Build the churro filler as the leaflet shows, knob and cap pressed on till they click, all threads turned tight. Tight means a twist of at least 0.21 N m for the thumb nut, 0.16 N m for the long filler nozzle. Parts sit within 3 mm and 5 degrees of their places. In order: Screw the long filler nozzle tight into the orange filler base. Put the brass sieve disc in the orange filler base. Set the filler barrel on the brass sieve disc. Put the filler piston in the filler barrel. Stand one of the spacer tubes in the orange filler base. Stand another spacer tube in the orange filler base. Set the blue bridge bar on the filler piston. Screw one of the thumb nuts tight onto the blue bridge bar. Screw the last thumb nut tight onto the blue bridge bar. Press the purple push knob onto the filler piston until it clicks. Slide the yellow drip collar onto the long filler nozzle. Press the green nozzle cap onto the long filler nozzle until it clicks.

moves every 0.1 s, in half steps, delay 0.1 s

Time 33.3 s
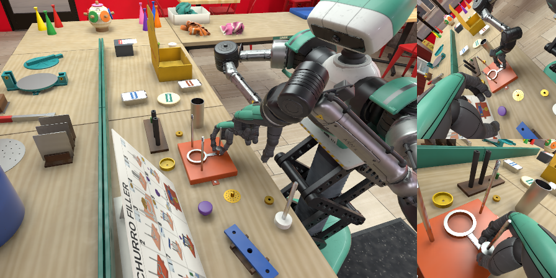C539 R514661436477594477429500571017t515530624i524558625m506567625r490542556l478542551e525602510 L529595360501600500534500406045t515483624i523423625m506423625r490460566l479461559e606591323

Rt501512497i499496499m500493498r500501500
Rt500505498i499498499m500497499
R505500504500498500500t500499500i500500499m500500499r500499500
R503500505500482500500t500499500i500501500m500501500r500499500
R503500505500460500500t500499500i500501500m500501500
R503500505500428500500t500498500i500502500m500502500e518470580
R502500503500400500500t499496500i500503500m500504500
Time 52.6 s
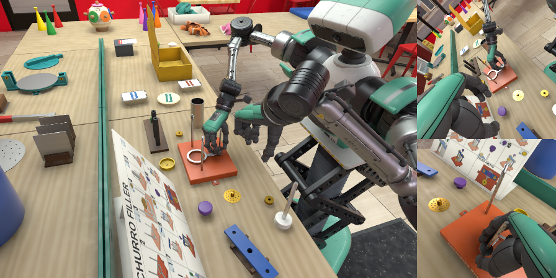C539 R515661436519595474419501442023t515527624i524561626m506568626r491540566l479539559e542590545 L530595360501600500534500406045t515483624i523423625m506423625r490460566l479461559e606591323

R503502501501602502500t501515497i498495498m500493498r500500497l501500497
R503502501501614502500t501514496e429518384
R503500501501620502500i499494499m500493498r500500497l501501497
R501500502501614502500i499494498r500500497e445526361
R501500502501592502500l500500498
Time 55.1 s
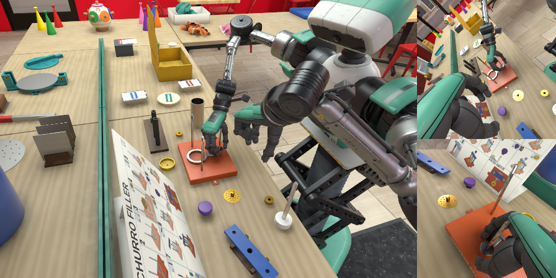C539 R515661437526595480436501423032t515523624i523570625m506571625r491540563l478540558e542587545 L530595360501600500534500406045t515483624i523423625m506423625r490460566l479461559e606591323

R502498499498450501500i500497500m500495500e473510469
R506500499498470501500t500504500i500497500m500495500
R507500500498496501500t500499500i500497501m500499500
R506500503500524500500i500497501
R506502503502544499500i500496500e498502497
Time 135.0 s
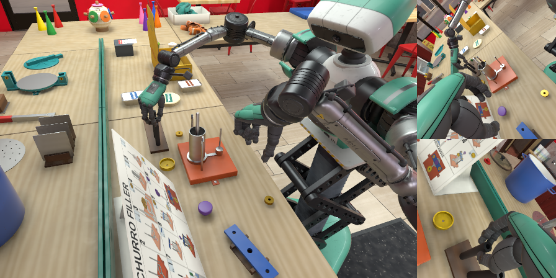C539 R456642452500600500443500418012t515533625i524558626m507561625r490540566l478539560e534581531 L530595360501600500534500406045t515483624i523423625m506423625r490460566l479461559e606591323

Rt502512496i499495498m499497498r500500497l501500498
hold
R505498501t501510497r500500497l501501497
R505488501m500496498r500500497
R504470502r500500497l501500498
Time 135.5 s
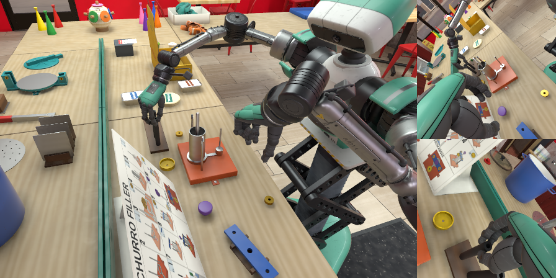C539 R456642452500600500443500418009t515535624i524558625m506560625r490540563l479539557e534581531 L530595360501600500534500406045t515483624i523423625m506423625r490460566l479461559e606591323

R504442502i498494498r500500497l500500498e488488470
R508418502500502500500r500500497l500500498e490474471
R530404496500510500500l500500498
R555404491502520499500r500501497l500501498
R575410489503528501500t502510497l500501498
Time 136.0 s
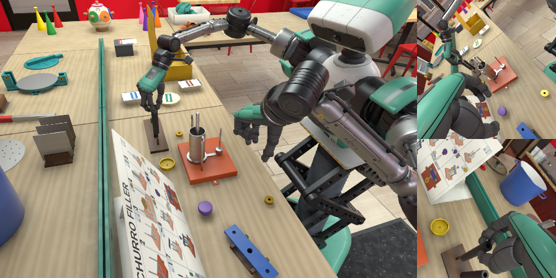C539 R458626452500600499441500420009t514535624i524558625m506560624r490540559l479540554e536575532 L530595360501600500534500406045t515483624i523423625m506423625r490460566l479461559e607591323

R585416488501530502500t502512497i499493498m500495499l500501498e521450500
R589422486500532500500t502513496i499492497m500495498r500501499
R589426486499534498500l500501499
R584436486501532497500t502512496r499502499
R574450488502526499500
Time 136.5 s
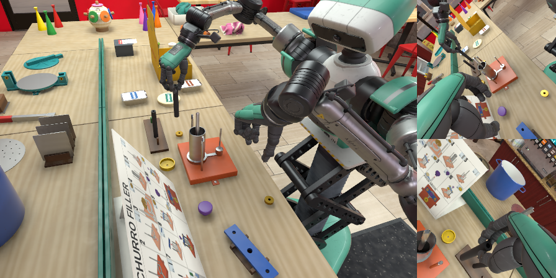C539 R478605448499600499421499438009t514535624i524558625m506560625r490541556l478541551e545563538 L530595360501600500534500406045t515483624i523423625m506423625r490460566l479461559e607591323

R552478491502518499500
R530502496
R513510499501504497500
hold
hold
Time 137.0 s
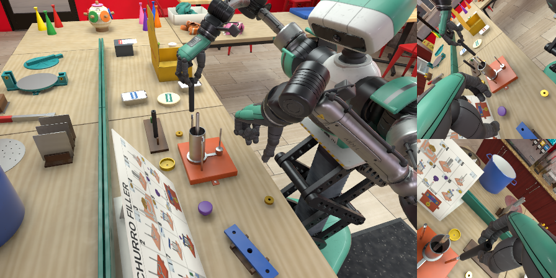C539 R489599446500600500413500450009t514535624i524558625m506560625r490543556l478542551e548559538 L530595360501600500534500406045t515483624i523423625m506423625r490460566l479461559e607591323

hold
R505504501
R504508500
R504510500
R504508500
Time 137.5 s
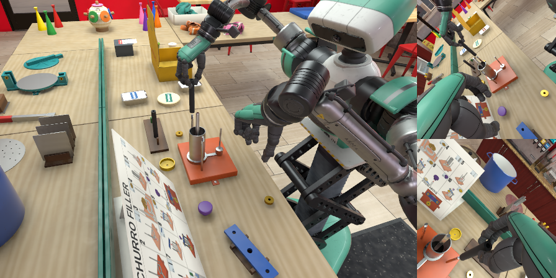C539 R489600445500600500413501450009t514535624i524558625m506560625r490543556l478542551e548559538 L530595360501600500534500406045t515483624i523423625m506423625r490460566l479461559e607591323

R504508500
R504508500
hold
R504502502
hold
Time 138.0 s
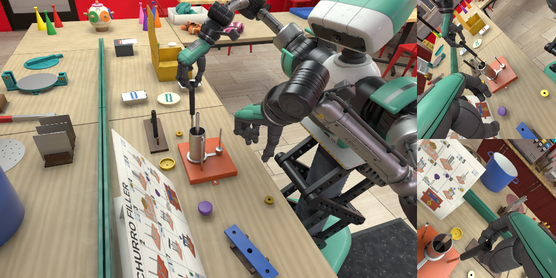C539 R490602445501600500413501450009t514535624i524558625m506560625r490543556l478542551e548559538 L530595360501600500534500406045t515483624i523423625m506423625r490460566l479461559e607591323

hold
R503502501
R503504501e488494479
R504508502
R504510502
R504512502t503512496
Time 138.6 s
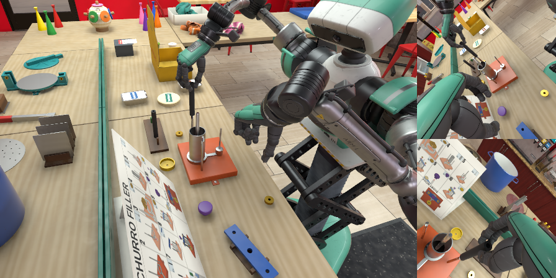C539 R490603445500600500413500450009t514535624i524558625m506560625r490543556l478542551e548559538 L530595360501600500534500406045t515483624i523423625m506423625r490460566l479461559e607591323

R504512502
R505508501
R504504500
hold
hold
R505508504497500502500
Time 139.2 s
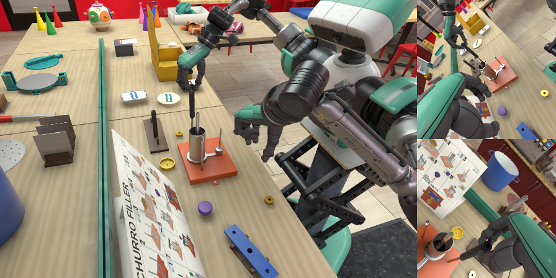C539 R490605445500600500413501450009t515535624i524558625m506560625r490543556l478542551e548559538 L530595360501600500534500406045t515483624i523423625m506423625r490460566l479461559e607591323

R506516506495500503500
R505524509494500501500
R506530506
R504534502498500501500
R504540500
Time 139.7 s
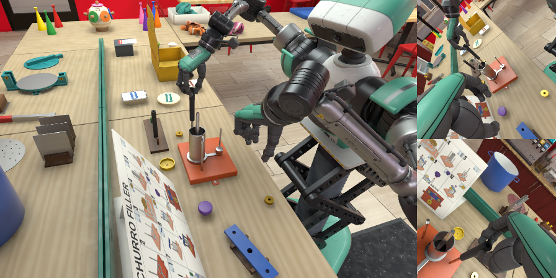C539 R490609446499600497413498450009t515535624i524558625m506560625r490543556l478542551e548562541 L530595360501600500534500406045t515483624i523423625m506423625r490460566l479461559e607591323

R504548502
R504558502e477510481
R504564502e475516480
R503568501e468530481
R504570500
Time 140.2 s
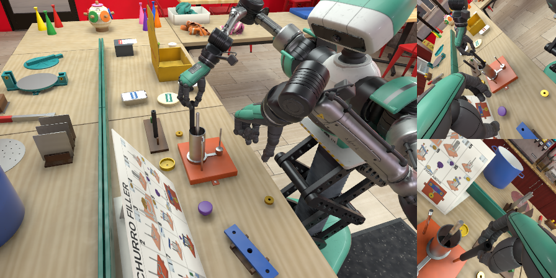C539 R490622446499600497413497450009t515535624i524558625m506560625r490543556l478542551e546566541 L530595360501600500534500406045t515483624i523423625m506423625r490460566l479461559e607591323

R504566500
R504558502
R503544501498500501500
R503530501
R504520500
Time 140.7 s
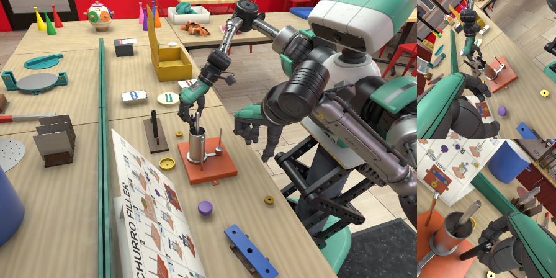C539 R490637446499600497413497450009t515535624i524557625m506559624r490543556l478542551e543572541 L530595360501600500534500406045t515483624i523423625m506423625r490460566l479461559e607591323

R504512500
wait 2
Rt502507498i499497499m500498499
R503504501t501500500i500500501m500499500
Rt500499500i500501500m500501500
Rt500499500i500502500m500502500
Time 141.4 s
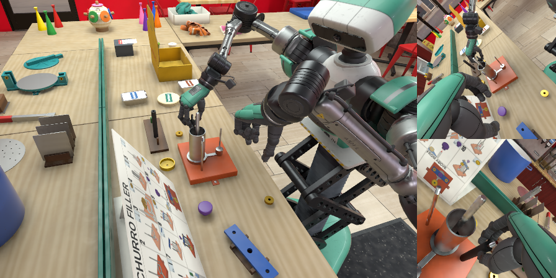C539 R490639446498600496413497450011t515533624i524558626m506560624r490543556l478542551e542573541 L530595360501600500534500406045t515483624i523423625m506423625r490460566l479461559e607591323

Rt500498500i500502499m500503500
Rt500498500i500503500m500503500
Rt500494500i500507500m500506500r500499504l501498502
Rm500504501l500499503
Ri500505500m500503501r501497504l501498506
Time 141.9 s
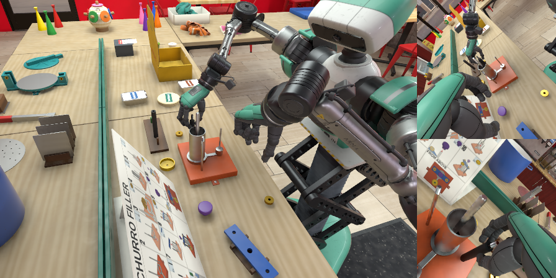C539 R490640446499600496413497450021t514528624i524564625m506565624r490542558l478541552e542573541 L530595360501600500534500406045t515483624i523423625m506423625r490460566l479461559e607591323

Rt501499500r500499505l500499504
R504500502r500499505l500500502
R504490502r500500504l500500502
R502476503
R496452505r500500502
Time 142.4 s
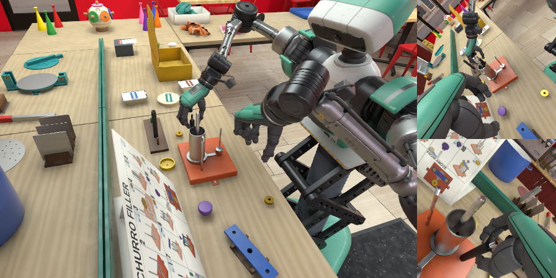C539 R490638446499600496413497450026t515526624i524567625m506567625r490540565l478540557e543573541 L530595360501600500534500406045t515483624i523423625m506423625r490460566l479461559e607591323

R486432508502500499500t500497500i499503500m500503500r500500501l501500501
R463428519l501500501
R439438530m500503500
R420468541502500499500
R410498545
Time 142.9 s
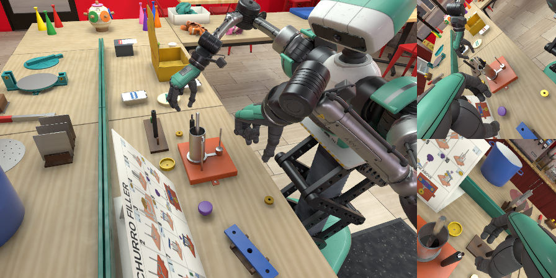C539 R480623450499600497413498450032t515524624i523570625m506570625r490540566l479539559e544571542 L530595360501600500534500406045t515483624i523423625m506423625r490460566l479461559e607591323

R407522547503500498500
R410532545e462512455
R421536539503500501500
R436536532
R462534522
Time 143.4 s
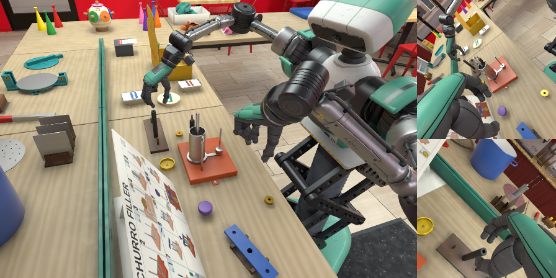C539 R457629461501600500413501450032t515523624i523570625m506571625r490540566l479539559e540573538 L530595360501600500534500406045t515483624i523423625m506423625r490460566l479461559e607591323

R484530512
hold
R504506502
hold
hold
R505510504
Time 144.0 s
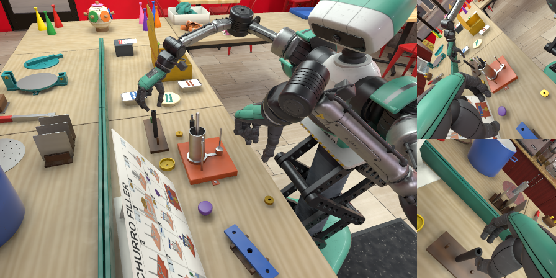C539 R452634463500600500413500450032t515523624i523570625m506571625r490540566l479539559e538576537 L530595360501600500534500406045t515483624i523423625m506423625r490460566l479461559e607591323

R506518506
R507532508
R506538506
R506536503
R505526501t500503500i500499500m500497500
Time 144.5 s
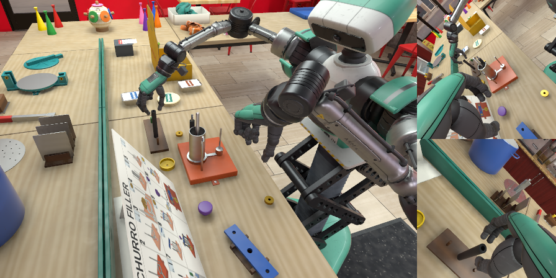C539 R452639464500600500413500450032t515523624i523570625m506571625r490540566l479539559e538578537 L530595360501600500534500406045t515483624i523423625m506423625r490460566l479461559e607591323

R505512501t500505500i500496500m500495500e481500472
Rt500505500m500495500e479502468
Rt500504500i500496500m500495500
Rt500504500i500496500m500495500
Rt500504500i500496500m500495500
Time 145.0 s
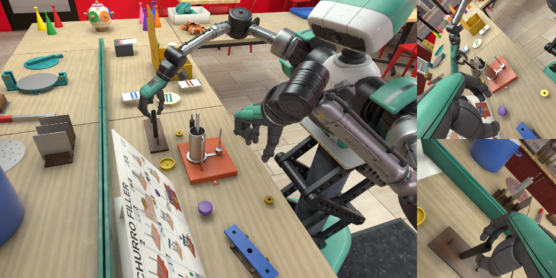C539 R453642464500600500413500450022t515529624i523566625m506565625r490540566l479539559e538578537 L530595360501600500534500406045t515483624i523423625m506423625r490460566l479461559e607591323

Rt500504500i500496500m500495500
Rt500504500i500496500m500495500
Rt500504500i500496500m500495500
Rt500499500i500496500m500500499
Rt500504499i500499500m500498499
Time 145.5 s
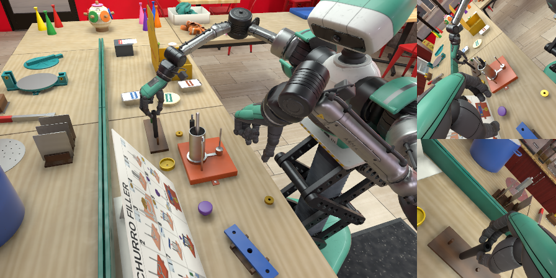C539 R453642464500600500413500450012t515533625i523560625m506558626r490540566l479539559e538578537 L530595360501600500534500406045t515483624i523423625m506423625r490460566l479461559e607591323

Rt501510497i500498499m500496498r500500498l500500499
Rt501514495i499496498m500494497r500500497l500500497
R505500501t500510497m500495498
R505490501m500494498r500500497l501500498
R504472502r500500497l501501498
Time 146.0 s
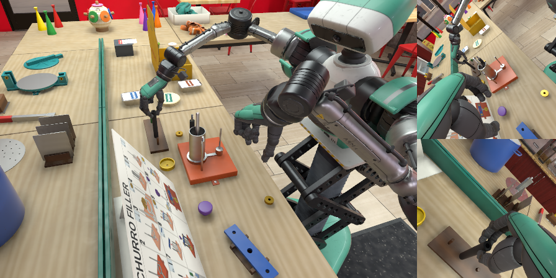C539 R453642464500600500413500450009t516535624i524560625m506558625r490540564l479540557e538578537 L530595360501600500534500406045t515483624i523423625m506423625r490460566l479461559e607591323

R504444502l501501498
R505422497t500510497r500500497l500500498
R512414472500494500500l500500498e480470454
R517418446502488499500r500501497l500500498e475470441
R522428423502484499500e467476427
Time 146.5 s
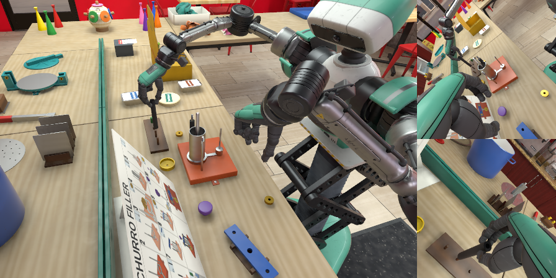C539 R453628462500600499414500449010t516534624i523560625m506558626r490540560l479540553e539574536 L530595360501600500534500406045t515483624i523423625m506423625r490460566l479461559e606591323

R529442410500480500500e467480422
R538450406500478500500r499501498l500501499
R550450411500480500500
R564452419500480500500
R578456427500480500500r500502499l500501499
